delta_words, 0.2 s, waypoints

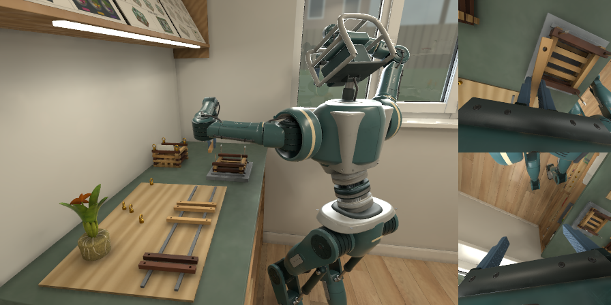R 448 93 1218, 0 100 0, -89 0 -46, 110. L -93 391 1204, 0 100 0, 100 0 -6, 15. Base. Camera 550, -1 34 94, 100 2 0

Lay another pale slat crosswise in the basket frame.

R right 0 tipaway 0 L right 4 down 1 away 32 cw 6 close 15 B500500500
